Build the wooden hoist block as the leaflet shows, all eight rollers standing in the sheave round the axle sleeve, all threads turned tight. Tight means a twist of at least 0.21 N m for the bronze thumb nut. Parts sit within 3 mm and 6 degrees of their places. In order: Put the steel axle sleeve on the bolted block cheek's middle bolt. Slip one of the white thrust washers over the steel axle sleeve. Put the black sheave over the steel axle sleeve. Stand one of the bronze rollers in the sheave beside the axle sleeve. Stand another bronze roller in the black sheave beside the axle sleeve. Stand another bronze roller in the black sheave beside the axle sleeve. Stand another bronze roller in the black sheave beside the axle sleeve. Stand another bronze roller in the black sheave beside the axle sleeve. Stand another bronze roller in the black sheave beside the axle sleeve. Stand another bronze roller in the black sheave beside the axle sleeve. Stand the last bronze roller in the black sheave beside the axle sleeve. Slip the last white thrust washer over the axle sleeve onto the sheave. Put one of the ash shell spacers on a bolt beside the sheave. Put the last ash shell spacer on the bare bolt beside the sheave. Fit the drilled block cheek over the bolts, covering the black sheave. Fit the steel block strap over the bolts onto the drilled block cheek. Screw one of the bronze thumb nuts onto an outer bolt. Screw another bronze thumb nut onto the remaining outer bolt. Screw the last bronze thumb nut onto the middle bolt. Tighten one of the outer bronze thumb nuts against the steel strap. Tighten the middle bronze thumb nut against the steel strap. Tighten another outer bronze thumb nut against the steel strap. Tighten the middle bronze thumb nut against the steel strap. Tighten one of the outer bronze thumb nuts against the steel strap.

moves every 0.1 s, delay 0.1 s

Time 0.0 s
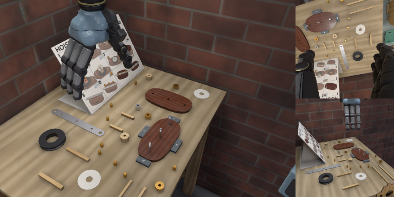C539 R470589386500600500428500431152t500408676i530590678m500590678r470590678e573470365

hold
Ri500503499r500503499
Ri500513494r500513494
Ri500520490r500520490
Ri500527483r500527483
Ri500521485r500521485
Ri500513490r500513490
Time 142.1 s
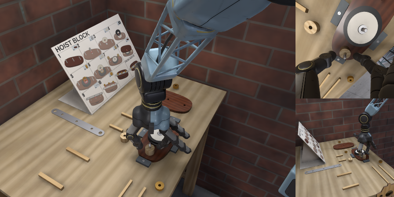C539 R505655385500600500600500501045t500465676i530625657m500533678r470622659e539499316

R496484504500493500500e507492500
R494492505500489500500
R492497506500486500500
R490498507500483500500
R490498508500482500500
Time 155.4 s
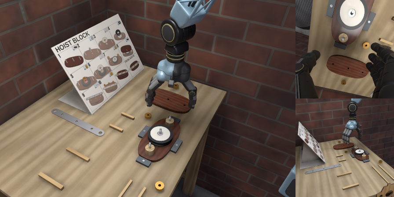C539 R524645429500600499401500515130t500421676i530574678m500574678r470574678e567479383

R501504516500482500500t500503500i500498500r500498500
R500504516500481500500t500501500i500499500r500499500
R501505517501481500500t500501500
R501505516501482500500i500501500r500501500
R501505515500482500500
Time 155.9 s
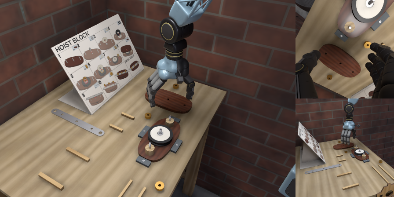C539 R524647438501600500402501479127t500424676i530573678m500574678r470573678e569482391

R500505516500482500500
R501506517500482500500
R501506515500482501500
R500506515500482501500
R501506516500482500500
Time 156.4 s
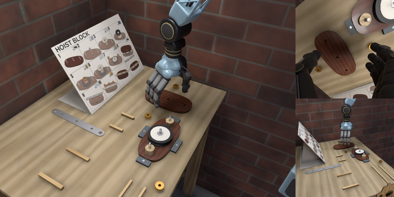C539 R524650446500600500416500446126t500424676i530574678m500574678r470574678e572486401

R500507515500482500500
R500507515500482500500
R501508515500482500500
R501508514500482500500
R502509512500483500500
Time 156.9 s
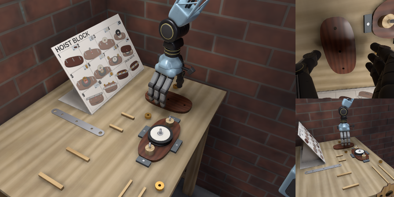C539 R524654455501600499439500420126t500424676i530574678m500574678r470574678e575491411

R500511510501487501500
R500513507501494501500
R500511503500498500500
hold
hold
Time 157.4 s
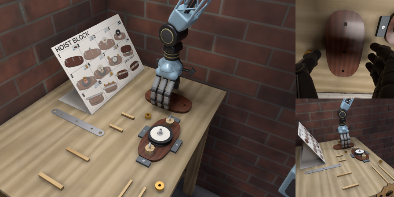C539 R524660458501600500450500413126t500424676i530574678m500574678r470574678e575495416

hold
R500500500
R500502500
R500503500
R500504500
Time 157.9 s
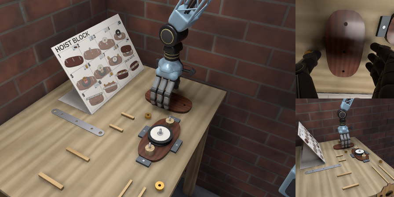C539 R524660458500600500450500413126t500424676i530574678m500574678r470574678e574495416

R500505500
R500505500
R500505499
R500505499
R500505500e495503499
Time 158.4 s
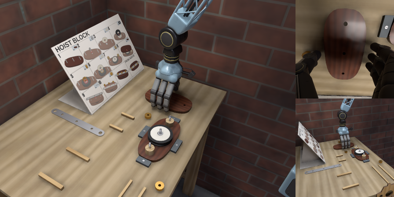C539 R524663458500600500450500413126t500424676i530574678m500574678r470574678e573497417

R500505500
R500505500
R500504501
R500504500
R500504500
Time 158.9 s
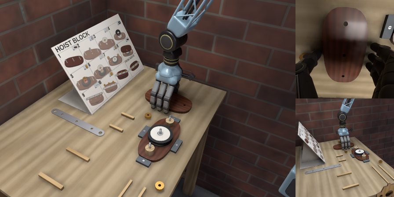C539 R524665458500600500450500413126t500424676i530574678m500574678r470574678e572499417

R500500500
hold
hold
hold
hold
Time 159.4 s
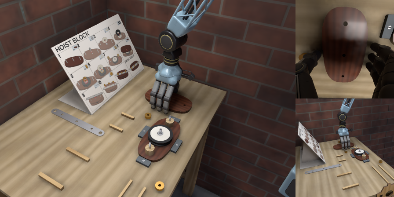C539 R524665458500600500450500413126t500424676i530574678m500574678r470574678e572499417

hold
Rt500503500i500496500m500497500r500497500
Rt500505500i500494500m500495500r500495500
Rr500495500
Ri500494500m500495500r500495500
Ri500494500m500495500r500494500
Rt500502499i500494500m500495500r500494500
Rt500503499i500494500m500494500r500494500
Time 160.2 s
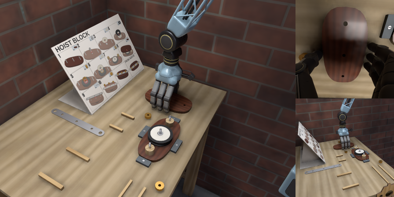C539 R524665458500600500450500413116t500429676i530565678m500568678r470566678e572499417

Rt500504499i500494500m500494500r500494500
Rt500499500i500499500m500494500r500494500
Rm500494500r500499500
Rm500494501
Rt500507501i500497501m500498501r500497501
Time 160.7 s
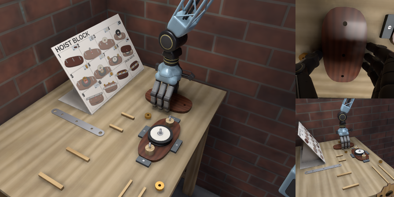C539 R524665458500600500450500413110t500428675i530562678m500561678r470562678e572499417

Rt500516501i500493501m500495501r500493501
Rt500523500i500489500m500491500r500489500
Rt500524500i500488500m500488500r500488500
Rt500524500i500487500m500487500r500486500
Ri500487500
hold
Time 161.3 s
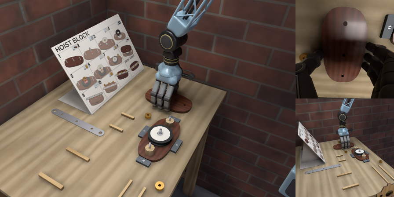C539 R524665458500600500450500414106t500432676i530560678m500561678r470560678e572499417

Rr500487500
R500496500
R500489499
R499479493
R497470482t500518499i500489500m500489500r500489500
R494465469t500512498i500491499m500491499r500491499
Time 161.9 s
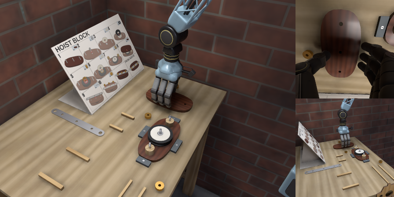C539 R524657454500600500450500413072t500454676i530548678m500549678r470548678e574492412

R491471458t500499500i500499500m500499500r500499500
R493485469t500499500i500499500m500499500r500499500
R498496489t500501501i500497501m500497501r500497501
Rt500504500i500495500m500495500r500495500
R501501501t500504500i500495500m500495500r500495500
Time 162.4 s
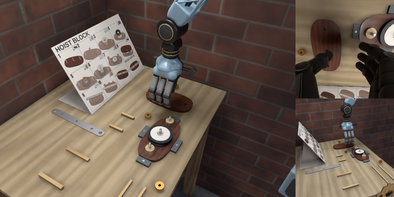C539 R522649443500600500450500413061t500458676i530542678m500543678r470542678e575485403

Rt500504500i500495500m500495500r500495500
R500500500t500504500i500495500m500495500r500495500
Rt500504500i500495500m500495500r500495500
Rt500504500i500495500m500495500r500495500
Rt500504500i500495500m500495500r500495500
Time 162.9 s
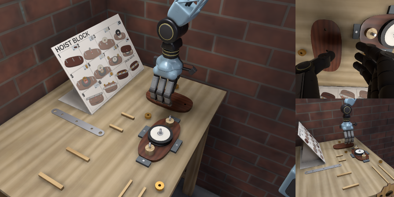C539 R521649443500600500450500413048t500464676i530534678m500535678r470534678e575485403

Rt500504500i500495500m500495500r500495500
Rt500504500i500495500m500495500r500495500
Rt500504500i500495500m500495500r500495500
Rt500504500i500495500m500495500r500495500
Rt500504500i500495500m500495500r500495500
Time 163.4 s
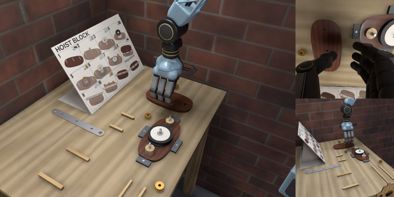C539 R521649443500600500450500413036t500469675i530527678m500528678r470527678e575485403

Rt500504500i500495500m500495500r500495500
Rt500504500i500495500m500495500r500495500
Rt500504500i500495500m500495500r500495500
Rt500504500i500495500m500495500r500495500
Rt500504500i500495500m500495500r500495500
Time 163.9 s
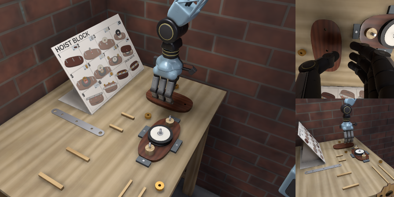C539 R521649443500600500450500413023t500475675i530520678m500520678r470519678e575485403

Rt500504500i500495500m500495500r500495500
Rt500504500i500495500m500495500r500495500
Rt500504501i500495500m500495500r500495500
Rt500504501i500495500m500495500r500495500
Rt500504500i500495500m500495500r500495500
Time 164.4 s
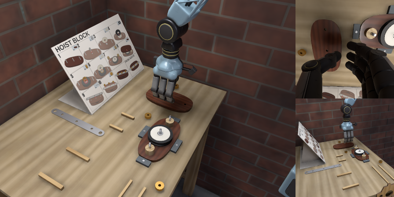C539 R521649443500600500450500413010t500480676i530512678m500513678r470512678e575485403

Rt500505500i500495500m500495500r500495500
Rt500505500i500496500m500495500r500496500
Rt500498500i500507500m500507500r500508500
Rt500493500i500511500m500511500r500511500
Rt500490500i500511500m500514500
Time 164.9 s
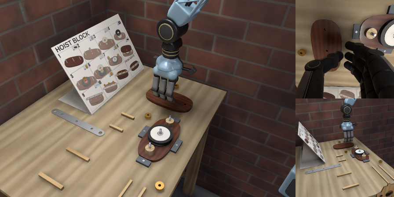C539 R521649443500600500450500413009t500482676i530514678m500514678r470514678e575485403

Rt500489500i500512500m500512500r500512500
Rt500488500i500513500m500512500r500512500
Rt500488500i500513500m500512500r500513500
Rt500488500i500513500m500512500r500514500
Rt500488500i500513500m500512500r500513500
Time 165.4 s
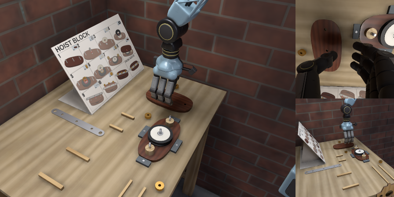C539 R521649443500600500450500413045t500465676i530532678m500533678r470532678e575485403

Rt500488500i500512500m500512500r500513500
Rt500488500i500512500m500511500r500512500
Rt500499500i500499500m500499500r500499500
R501498502t500499500i500499500m500499500r500499500
R501496504t500497500i500502500m500502500r500502500
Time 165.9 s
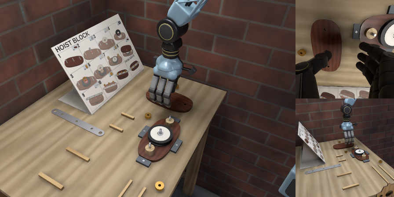C539 R522648443500600500450500413065t500455676i530542678m500542678r470542678e575485403

R501495505t500493500i500508500m500508500r500508500
R501496505t500490500i500511500m500511500r500511500
R502499507t500489500i500511500m500511500r500511500
R503502511t500488500i500511500m500511500r500511500
R503504513t500488500i500511500m500511500r500511500
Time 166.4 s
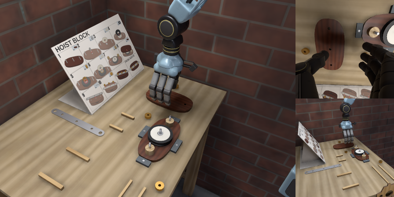C539 R522647447500600500450500413091t500442676i530556678m500556679r470556679e577485405

R503504513499500501500t500488500i500511500m500511500r500511500
R503505512t500488499i500511499m500511499r500511499
R503506512t500489499i500510499m500510499r500510499
R503507511i500507500
R503507510500501500500r500504500
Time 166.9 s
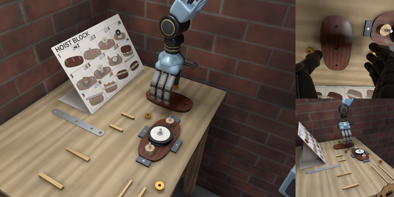C539 R524651453500600499450499413122t500427676i530572678m500572678r470572678e578488411

R503508510
R502509510
R502510509500500501500
R502510508
R502508505
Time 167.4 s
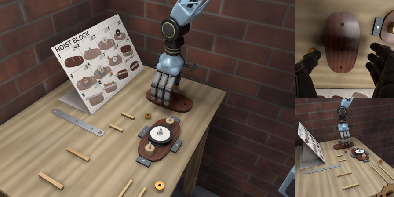C539 R525656458499600498449498414125t500425676i530574678m500573678r470574678e578493416

R501508502
R500508501
R500507501
R500504501
R500501500500500500500
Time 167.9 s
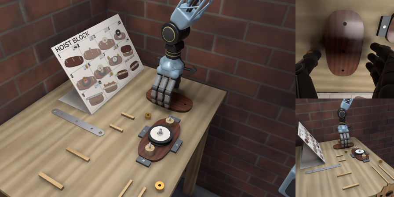C539 R525659459499600498449498414125t500425676i530574678m500573678r470574678e577495418

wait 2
R500501500
R500502500
R501504501
R501505501
R500505500
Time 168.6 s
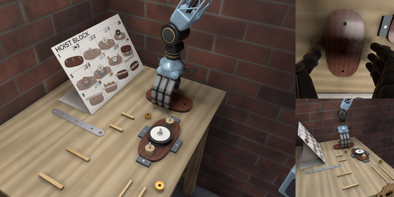C539 R525661459499600498449498414125t500425676i530574678m500573678r470574678e576496418

R500505500
R500505500
R501505500
R501505500
R500505500
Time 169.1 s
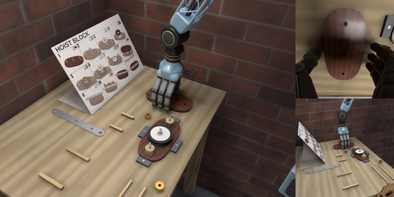C539 R525664459499600498449498414125t500425676i530574678m500573678r470574678e575498419

R500504500
R500504500
R500504500
hold
R500500500
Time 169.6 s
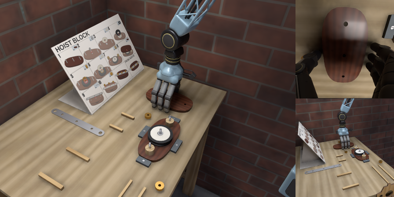C539 R525666460499600499449498414125t500425676i530574678m500573678r470574678e574499420

hold
hold
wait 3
Rt500505500i500498500m500497500r500497500
Rt500508500i500495500m500494500r500495500
R500501500t500507500m500494500r500495500
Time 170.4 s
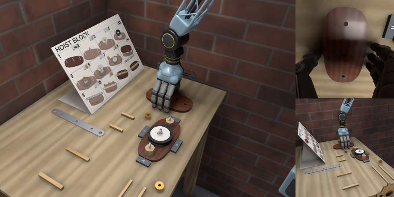C539 R525665460499600499449498414122t500426675i530573678m500571678r470572678e575499420

Rt500504500i500495500m500494500r500494500
Rt500502501i500495500m500494500r500494500
Rt500502501i500495500m500494500r500494500
Rt500504500i500495500m500499500r500494500
Rt500505500i500495500r500494500
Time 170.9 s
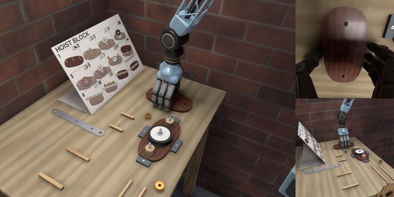C539 R525665460499600499449499414111t500429676i530566678m500563678r470564678e574499420

Rt500501500i500495500r500499500
R500502500i500494500
Ri500494500
Ri500494500
Rt500507501i500497501m500496501r500497501
Rt500516501i500494501m500492501r500493501
Rt500524501i500489501m500489501r500488501
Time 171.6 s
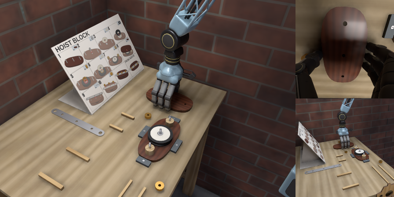C539 R525665460499600498449498414108t500431676i530562678m500562678r470562678e575499420

Rt500524500i500487500m500489500r500488500
Rt500524500i500487500m500488500r500487500
hold
hold
R501501500
hold
R501502500
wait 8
R500499500
hold
R500496500
R501493500
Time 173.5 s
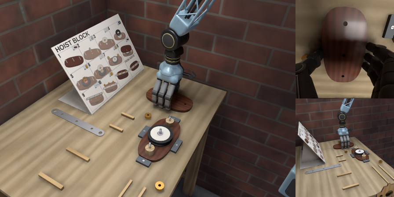C539 R525665460499600498449498414106t500432676i530561678m500562678r470561678e575499420

R501490500
R500489500
R499487500
R500488499
R500493500
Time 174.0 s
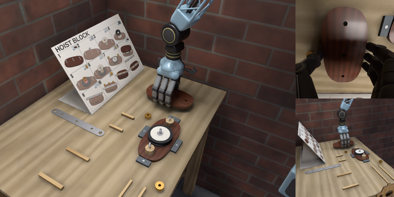C539 R525659459499600498449498414106t500432676i530561678m500562678r470561678e577495418

hold
hold
hold
R500492497
R498486492
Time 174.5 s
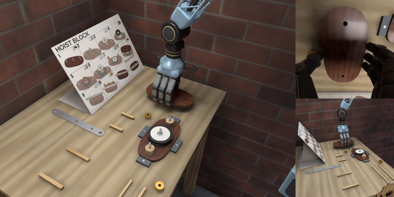C539 R525658459499600498449498414106t500432676i530561678m500562678r470561678e578494417

R495481478
R493481463
R490481455
R490484453
R491489460499505500500
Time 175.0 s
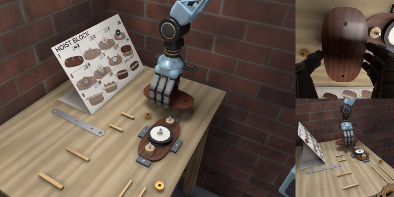C539 R521647438499600499448498414106t500432676i530561678m500562678r470561678e577484404

R494492470499510500500
R496494480499514500500
R497496485499517500500
R497497487499518500500
R497497487500517500500
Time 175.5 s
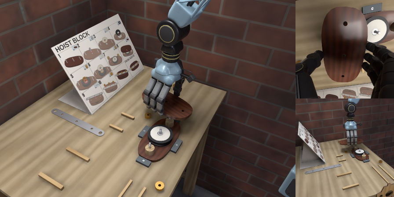C539 R519645428498600498428497431106t500432676i530561678m500562678r470561678e575480395

R498497487500517500500
R497497487500518500500
R497497488500518500500
R497497487500518500500e491497481
R498497487500518500500
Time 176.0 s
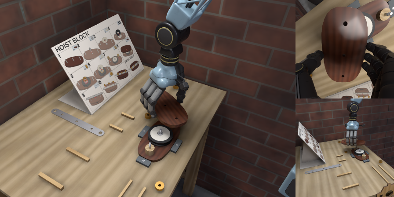C539 R517644420498600499407498463106t500432676i530561678m500562678r470561678e571478385

R497498486500517500500
R498499487500517500500
R497499487500518500500
R497498487500518500500
R497499486500517500500
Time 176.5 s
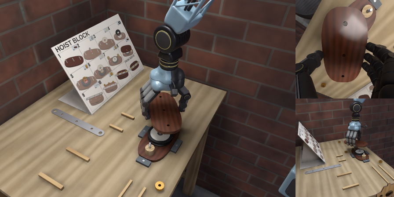C539 R516643414498600500400498493106t500432676i530561678m500562678r470561678e567476377

R497499487500517500500
R498500487500518500500
R498501486499518500500
R497502487500517500500
R497503489500516500500
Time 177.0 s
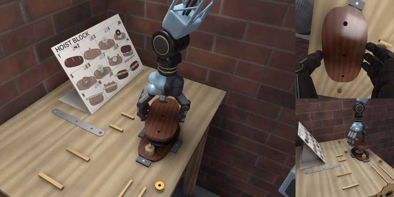C539 R514644406498600501405498530106t500432676i530561678m500562678r470561678e564476368

R498504490500514500500
R499504492500513500500
R499506494500511500500
R499509495500507500500
R500511498500503500500
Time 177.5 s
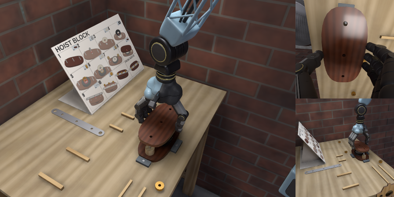C539 R514648402498600501413498549106t500432676i530561678m500562678r470561678e560478364

R500507499
hold
hold
hold
R501500500500501500500
R500502500499501499500
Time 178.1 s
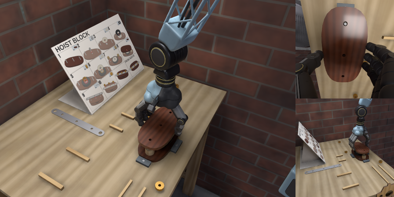C539 R514649402498600501413498549106t500432676i530561678m500562678r470561678e559479365

R500503501
R500504501499500499500
R500503500
R500503500
R500504500
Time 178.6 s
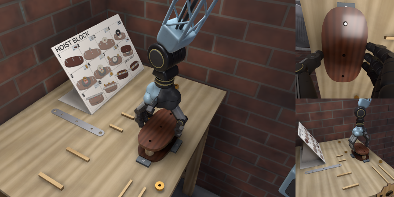C539 R514651402500600500413500550106t500432676i530561678m500562678r470561678e557481366

R500505501
R500505501
R500505500
R501505500
R501504500
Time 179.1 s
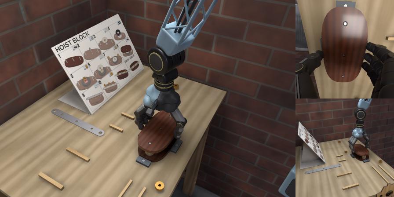C539 R514655402500600500413500550106t500432676i530561678m500562678r470561678e555483367

R500504500
R500504500
R500503500
hold
hold
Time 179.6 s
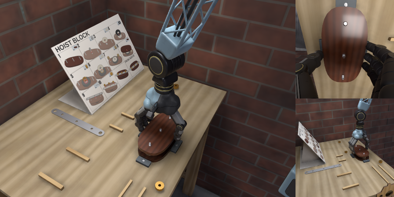C539 R514657402499600500413500550106t500432676i530561678m500562678r470561678e554484368

hold
R500500500t500512501i500493500m500494500r500494500
Rt500501500i500500501m500500501r500500501
Rt500499500i500501500m500501500r500501500
hold
Rt500499500i500501500m500501500r500501500
Ri500501500m500501500
Rt500496500i500505500m500505500r500505500
Rt500496500i500506500m500505500r500505500
